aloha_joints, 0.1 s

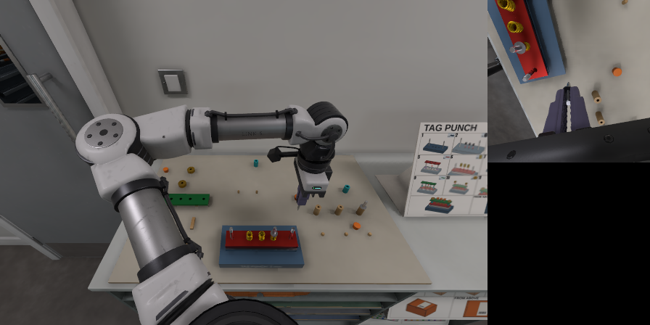R joints -42 107 78 126 -111 -89 6, 580 -151 1032, -1 0 -100, 100 -1 -1, 7. Torso joints 656. Base. Head 0 42. Camera 253 0 1454, 74 0 -67, 0 -100 0
[-0.740, 1.868, 1.369, 2.192, -1.934, -1.554, 0.101, 0.06, 0.656, 0.000, 0.000, 0.000, -0.001, 0.734]

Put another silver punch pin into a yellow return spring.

[-0.890, 1.869, 1.281, 2.291, -1.995, -1.584, 0.134, 0.00, 0.656, 0.000, 0.000, 0.000, -0.002, 0.736]
